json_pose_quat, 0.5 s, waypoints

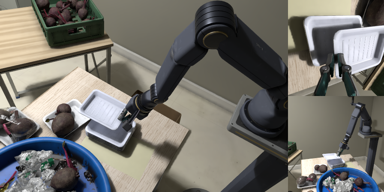R 509 148 105, 46 6 -89, 88 13 46, 8. Camera 251 587 837, 26 -60 -76, -84 -53 12
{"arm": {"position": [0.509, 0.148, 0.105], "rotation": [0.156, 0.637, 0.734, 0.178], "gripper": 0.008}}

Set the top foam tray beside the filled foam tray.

{"arm": {"position": [0.622, 0.097, 0.097], "rotation": [0.136, 0.625, 0.752, 0.159], "gripper": 0.006}}
